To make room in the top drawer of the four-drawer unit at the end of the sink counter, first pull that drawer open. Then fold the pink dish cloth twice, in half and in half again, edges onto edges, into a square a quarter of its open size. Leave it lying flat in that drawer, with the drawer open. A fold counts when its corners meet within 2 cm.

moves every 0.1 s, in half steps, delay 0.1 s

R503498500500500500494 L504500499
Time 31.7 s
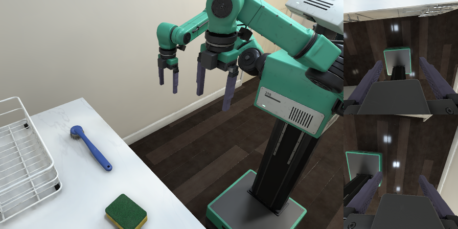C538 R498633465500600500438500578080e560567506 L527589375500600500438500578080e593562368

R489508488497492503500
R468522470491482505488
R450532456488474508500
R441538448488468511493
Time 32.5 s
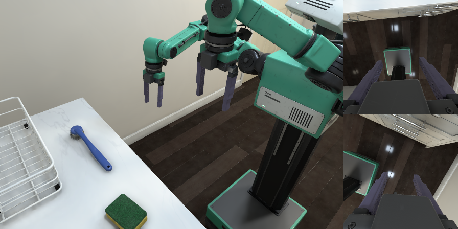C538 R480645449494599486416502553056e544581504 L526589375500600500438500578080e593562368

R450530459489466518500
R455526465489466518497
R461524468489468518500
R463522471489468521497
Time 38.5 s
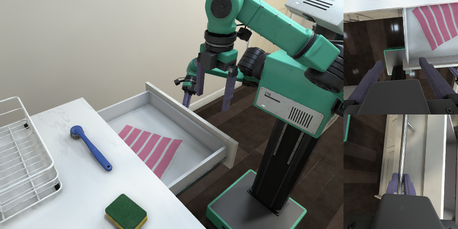C538 R520676479478562425446428457012e604640499 L526589375500600500438500578080e593562369

R572498548496496498524
R548498530
R522498510
hold
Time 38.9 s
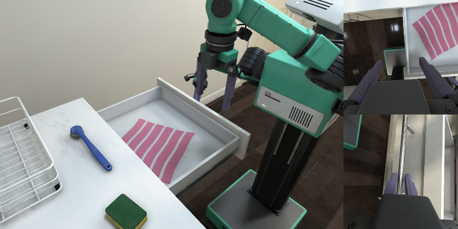C538 R534676489480560422447427458032e610638497 L527588375500600500438500578080e593562368

hold
R504492510
R508480525
R513470536
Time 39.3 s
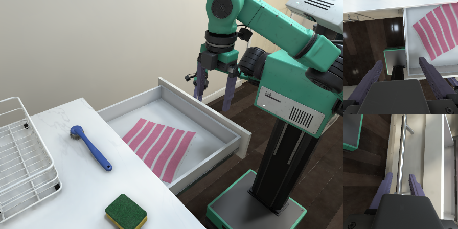C538 R534676490480560422446427458036e610637497 L527589375500600500438500578080e593562369

R514466543
R509472532
R505486514
hold
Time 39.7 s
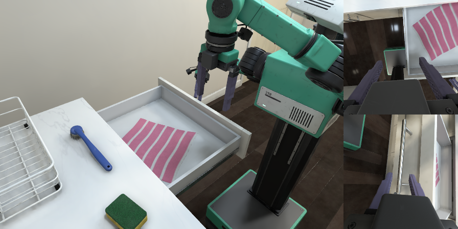C538 R536670498480560422446427457036e609634501 L527589375500600500438500578080e593562368

hold
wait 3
R500500497
hold
hold
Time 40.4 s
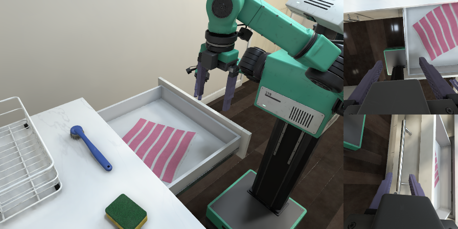C538 R536670498480560422446427458036e608634501 L527589375500600500438500578080e593562368

R503498500
hold
R500494500503500500500 L501504504501504501492
R490480498508500500500 L502518520505516506500
R479464497514498501500 L501532534511528509489
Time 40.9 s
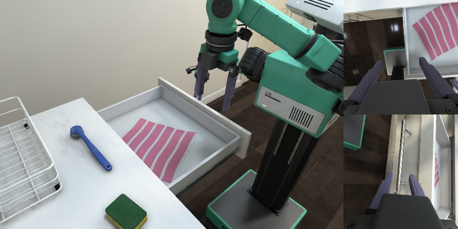C538 R536669498480560423446428457036e608634501 L526589375500600500438500579076e593562368

R470450497520498501500 L503538540514532509500
R463444498523498501497 L505540544512534511491
R458446495524498500500 L506542548511534512500
R454450490524498500500 L508542551511534512492
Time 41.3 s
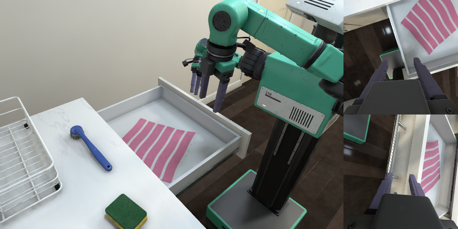C538 R529660498481570432447434447036e606631505 L526597384494599508458490590056e596563356

R451458487526496499500e453490526 L511542554508534512500e507514472
R447466483526496499497e442492525 L514542555506536513492e506512476
R443474478524496497500 L514542555506536513500
R442482474523496496500 L514542555506534513494
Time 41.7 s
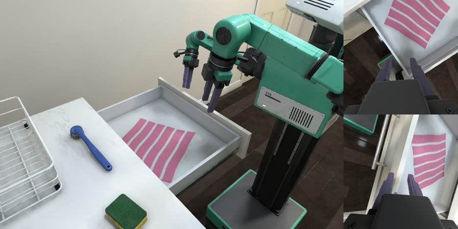C538 R519651495484582446448446434030e596627510 L528606395488598516483482597040e598566349

R439490471523494496500e423488515 L514546557505534514500
R438494469523494496497e417488509 L512548559505534514495
R438496469523494496500 L509550561502534514500
R439498471524494494500 L508552563502532517497
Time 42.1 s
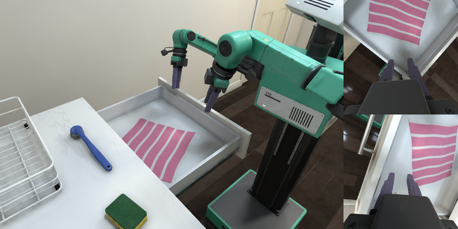C538 R505649489490591460449460423027e580623514 L530616407483596523510478597029e597571346

R439498471522494494500e415466498 L506556564502532517500
R439500471522494494500e414470488 L502558565500532518500
R437504471520492493500e416468481 L498560566500532518500
R438508472517492493500e419464475 L498560566500532521500
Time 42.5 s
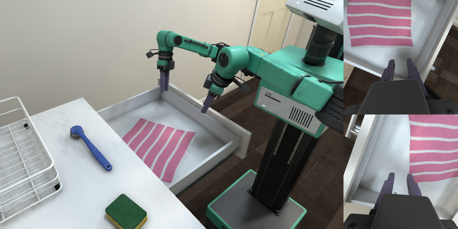C538 R492649483496597475452477416027e562616514 L530629421478593528536481591026e593576348

R438512475517494493500 L496564568499530523500
R438514475516494494500 L497564569499530523500e477520534
R441518475515492492500 L495564569497530521500
R447520480512494492500 L495562563497528521500
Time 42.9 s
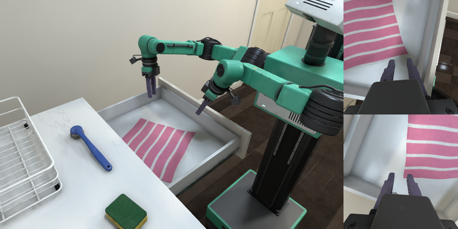C538 R477652477504599488455491411027e545606507 L529643436471590533558489581026e588581354

R460522485509496495500 L496560552498522518500
R476522492 L498550537499514514500
R493512495501498501500 L499526517500506508500
L503506503
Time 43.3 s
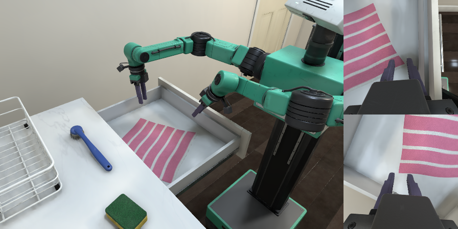C538 R468657473509599496458500409027e535596499 L528655448466587537572499570026e584587362

hold
L501498499500500500500
hold
hold
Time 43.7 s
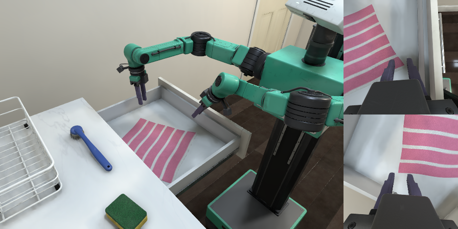C538 R468657473508600496459500409027e535596498 L528656448465586537572500569026e584587362

hold
L504498499
L506498498
R506496500
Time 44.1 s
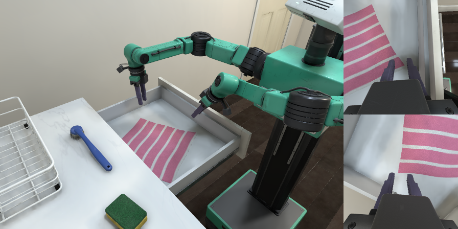C538 R468657473508600496459500409027e535596499 L528656448465586537572500569026e584587362

hold
L503496500
hold
hold
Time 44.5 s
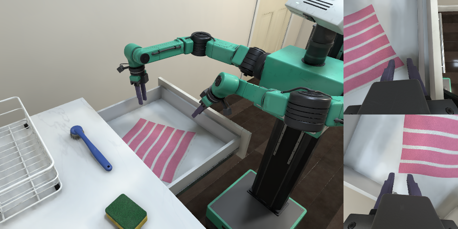C538 R468657473508600496459500409027e535597499 L528656448465586537572500569026e584587362

R503504500e496504496 L503506500e499508501
R503518500e496516496 L503520500e499522501
R503534500e497530497 L501536499e499534501
R501546499e497536497 L501546499e499542501
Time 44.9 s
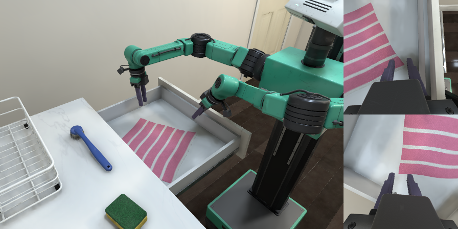C538 R468660474509600496459500409027e535598499 L528659448465586537572500569026e584589362

R501540499e497536497 L503540500e499540501
R503532500e497534497 L503532500e500536503
R504532502e499536499 L504532499e501536501
R504538499e497540497 L504538499e499542501
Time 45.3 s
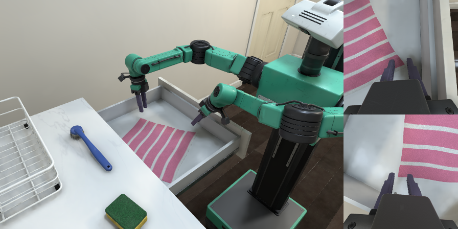C538 R468669474509600496459500409027e535606499 L528668448465586537572500569026e583597362

R503536497e497540497 L503538500e499542501
R503524500e497536497 L501524499e501534501
L501508499
hold
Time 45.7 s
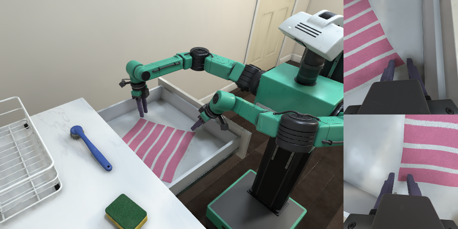C538 R468676473508600496459500409027e535614499 L528675448465586537572500569026e584605362

hold
hold
hold
R499520501 L497520503500498500500
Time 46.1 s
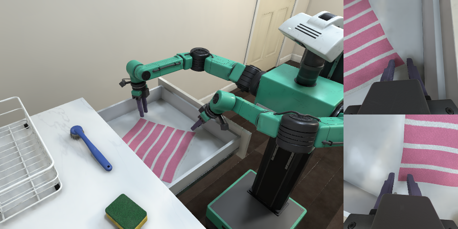C538 R468675474508600496459500409027e535615499 L528675448465586537572500569026e584605362

R497540503500498500500 L493540507
R497544503 L494544505
R499536501500498500500 L497536503
R500520500 L501522499
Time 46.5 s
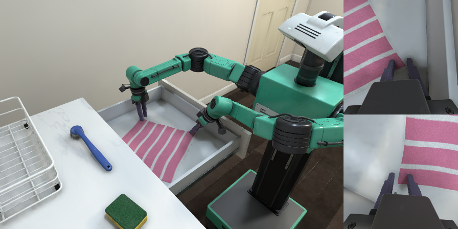C538 R467683474509600496460500409027e534615498 L526682449465586536572500570026e583609364

L504508499500498500500
hold
hold
R501506499501500499489e496492493 L501506499499500499490
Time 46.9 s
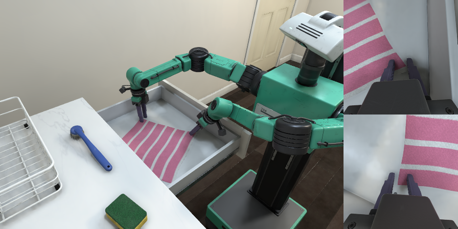C538 R467684474508600496460500408027e533615497 L526683449464586536571500570026e582610364

R501504499501500499482e498490494 L500506497499500499483
R500504497e498490494 L499506496
R500504497499500499481 L502506496500500497495
R501504499
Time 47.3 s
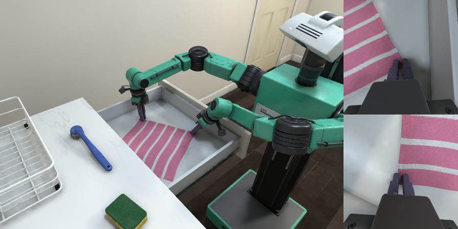C538 R467684473509600496460500408002e533613496 L526683448464586536571501570002e582610364

R501500499 L503502495
R500480497501500501500 L503482495500498497500
R500454497501500504500 L503454495500494497500
R502424496501500507500 L503424495499492496500
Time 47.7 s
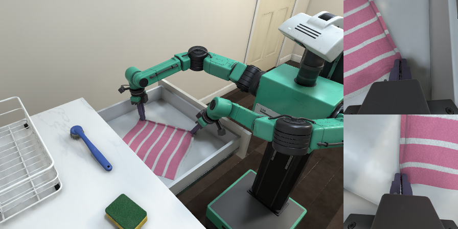C538 R466682473509600496460500408002e533613496 L525681448465586536570499571002e583610364

R503404495501500510500 L503408495499492496500e508456500
R502396496501500510500 L503402495500490494500
R500398497502500509500 L502402496500490494500
R499398496502500509500 L500402494500490494500
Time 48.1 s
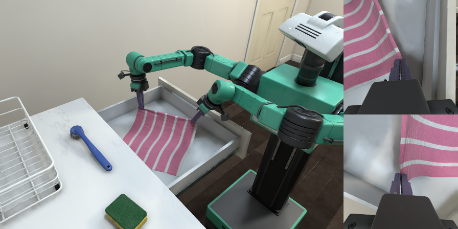C538 R466663472502600496460497408002e535613499 L525662447465587534565497576002e584602363

R498402491502500509500 L499406490499488493500
R494418478501500510500 L496422477499484490500
R488442462501500513500 L489446464498480489500
R480492448499500514500 L479498449495478486500e502492506
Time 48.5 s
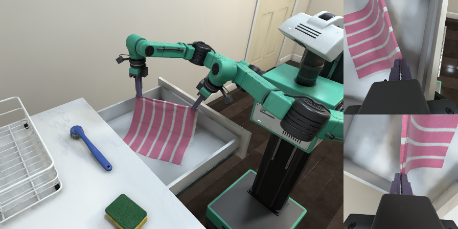C538 R465645469496600497461496408002e534607497 L524644443467589530557494582002e586596364

R478538442499500511500 L476544443494478484500
R476558446498500510500 L478564445494480487500
R481554455497500508500 L482560452495482491500
R492530473 L490534471496490496500
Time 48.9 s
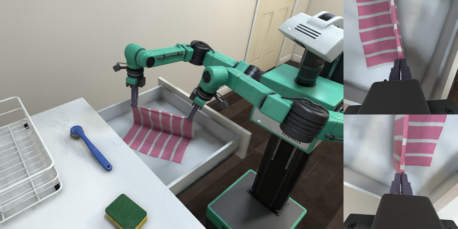C538 R460653457489599497461493408002e532605494 L519652432472594522543492590002e586596363

R499508490 L501512489
hold
hold
hold
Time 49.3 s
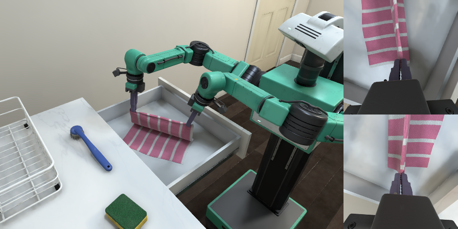C538 R459656455488599496461491408002e532605493 L518655430473594520541492591002e585598363

hold
L503498500
hold
hold
